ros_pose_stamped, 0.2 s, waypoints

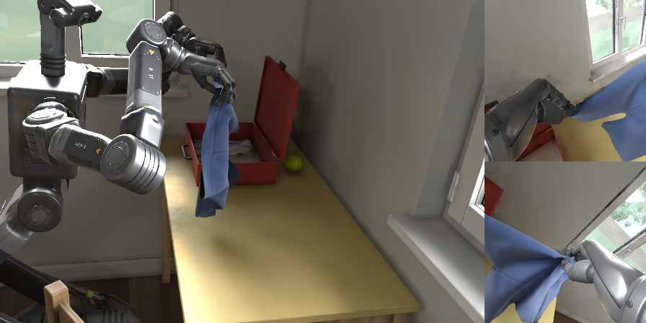R 431 -237 453, 38 -1 -92, 92 1 38, 0, tips 22 63 116, 21 86 129, 4 43 124, -13 69 122, -27 71 110. L 480 74 427, 24 -50 -83, -90 20 -38, 0, tips 15 -43 124, 24 -48 125, 5 -49 127, -13 -47 122, -28 -49 109. Base. Camera 225 -1330 818, 22 88 -43, 97 -21 8
right_pose: {position: {x: 0.4308, y: -0.2369, z: 0.4533}, orientation: {x: 0.690, y: 0.696, z: 0.135, w: 0.142}}
right_gripper: {position: 0.0000}
right_thumb: {thumb_x: 0.0216, thumb_y: 0.0634, thumb_z: 0.1155}
right_index: {index_x: 0.0205, index_y: 0.0863, index_z: 0.1288}
right_middle: {middle_x: 0.0043, middle_y: 0.0427, middle_z: 0.1236}
right_ring: {ring_x: -0.0127, ring_y: 0.0691, ring_z: 0.1217}
right_little: {little_x: -0.0273, little_y: 0.0711, little_z: 0.1096}
left_pose: {position: {x: 0.4797, y: 0.0744, z: 0.4265}, orientation: {x: 0.565, y: -0.772, z: 0.285, w: 0.053}}
left_gripper: {position: 0.0000}
left_thumb: {thumb_x: 0.0147, thumb_y: -0.0430, thumb_z: 0.1241}
left_index: {index_x: 0.0237, index_y: -0.0477, index_z: 0.1249}
left_middle: {middle_x: 0.0051, middle_y: -0.0486, middle_z: 0.1268}
left_ring: {ring_x: -0.0128, ring_y: -0.0469, ring_z: 0.1216}
left_little: {little_x: -0.0279, little_y: -0.0489, little_z: 0.1088}
base: {forward: 0.0000, left: 0.0000, turn_left: 0.000}

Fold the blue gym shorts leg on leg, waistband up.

right_pose: {position: {x: 0.4236, y: -0.2244, z: 0.4409}, orientation: {x: 0.707, y: 0.681, z: 0.134, w: 0.135}}
right_thumb: {thumb_x: 0.0182, thumb_y: 0.0664, thumb_z: 0.1143}
right_index: {index_x: 0.0207, index_y: 0.0882, index_z: 0.1282}
right_middle: {middle_x: 0.0046, middle_y: 0.0394, middle_z: 0.1210}
right_ring: {ring_x: -0.0126, ring_y: 0.0692, ring_z: 0.1217}
right_little: {little_x: -0.0272, little_y: 0.0712, little_z: 0.1096}
left_pose: {position: {x: 0.4883, y: 0.0867, z: 0.4160}, orientation: {x: 0.557, y: -0.780, z: 0.278, w: 0.059}}
left_thumb: {thumb_x: 0.0179, thumb_y: -0.0675, thumb_z: 0.1127}
left_index: {index_x: 0.0187, index_y: -0.0332, index_z: 0.1183}
left_middle: {middle_x: 0.0046, middle_y: -0.0403, middle_z: 0.1220}
left_ring: {ring_x: -0.0128, ring_y: -0.0476, ring_z: 0.1215}
left_little: {little_x: -0.0278, little_y: -0.0489, little_z: 0.1088}
base: {forward: -0.0001, left: 0.0007, turn_left: 0.000}
